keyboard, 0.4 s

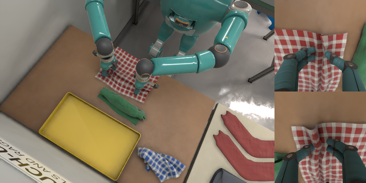R -90 854 400, 1 100 1, 50 -1 87, 24, tips 0 -20 144, 12 22 145, -12 22 145. L 72 854 307, 0 100 0, -50 0 -87, 24, tips 0 20 144, 12 -21 145, -12 -21 145. Base. Camera 1669, 6 95 32, 100 -7 0

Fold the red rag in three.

R> f2 x24 thumb 0 7 -1 index 0 -8 -1 middle 0 -7 -1 L> f1 s1 x24 thumb 0 -7 -1 index 0 7 -1 middle 0 7 -1
